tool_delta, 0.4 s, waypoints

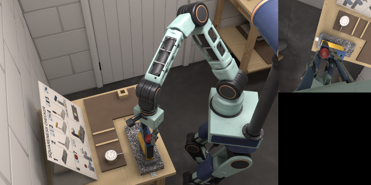R 6 1075 700, 0 100 0, -77 0 63, 32. Base. Camera 1295, -2 75 66, 100 3 0

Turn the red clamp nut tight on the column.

R501501499498500595468 B500500500
